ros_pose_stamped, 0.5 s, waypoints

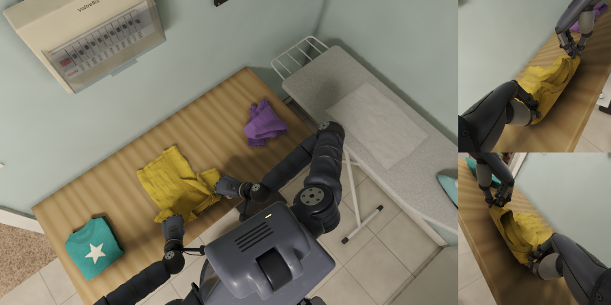R 353 -106 58, 21 12 -97, 85 47 24, 0, tips 15 41 124, 21 53 126, 2 49 126, -13 47 122, -28 49 109. L 355 88 59, 21 -12 -97, -84 49 -24, 0, tips 13 -40 125, 22 -50 125, 5 -52 126, -13 -47 121, -28 -49 109. Base. Camera 83 70 1266, 30 -24 -92, -63 -78 0
right_pose: {position: {x: 0.3527, y: -0.1060, z: 0.0584}, orientation: {x: 0.502, y: 0.856, z: 0.107, w: 0.060}}
right_gripper: {position: 0.0000}
right_thumb: {thumb_x: 0.0149, thumb_y: 0.0409, thumb_z: 0.1236}
right_index: {index_x: 0.0209, index_y: 0.0526, index_z: 0.1259}
right_middle: {middle_x: 0.0018, middle_y: 0.0487, middle_z: 0.1258}
right_ring: {ring_x: -0.0128, ring_y: 0.0472, ring_z: 0.1217}
right_little: {little_x: -0.0276, little_y: 0.0487, little_z: 0.1093}
left_pose: {position: {x: 0.3548, y: 0.0876, z: 0.0592}, orientation: {x: -0.496, y: 0.860, z: -0.106, w: 0.063}}
left_gripper: {position: 0.0000}
left_thumb: {thumb_x: 0.0131, thumb_y: -0.0401, thumb_z: 0.1248}
left_index: {index_x: 0.0216, index_y: -0.0496, index_z: 0.1254}
left_middle: {middle_x: 0.0048, middle_y: -0.0517, middle_z: 0.1257}
left_ring: {ring_x: -0.0127, ring_y: -0.0470, ring_z: 0.1214}
left_little: {little_x: -0.0280, little_y: -0.0490, little_z: 0.1087}
base: {forward: 0.0000, left: 0.0000, turn_left: 0.000}

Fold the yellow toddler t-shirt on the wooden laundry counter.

right_pose: {position: {x: 0.3312, y: -0.1055, z: 0.0299}, orientation: {x: 0.483, y: 0.867, z: 0.108, w: 0.060}}
right_thumb: {thumb_x: 0.0196, thumb_y: 0.0726, thumb_z: 0.1068}
right_index: {index_x: 0.0193, index_y: 0.0334, index_z: 0.1167}
right_middle: {middle_x: 0.0048, middle_y: 0.0392, middle_z: 0.1203}
right_little: {little_x: -0.0271, little_y: 0.0493, little_z: 0.1093}
left_pose: {position: {x: 0.3358, y: 0.0881, z: 0.0294}, orientation: {x: -0.478, y: 0.870, z: -0.107, w: 0.061}}
left_thumb: {thumb_x: 0.0190, thumb_y: -0.0759, thumb_z: 0.1063}
left_index: {index_x: 0.0186, index_y: -0.0290, index_z: 0.1151}
left_middle: {middle_x: 0.0050, middle_y: -0.0412, middle_z: 0.1202}
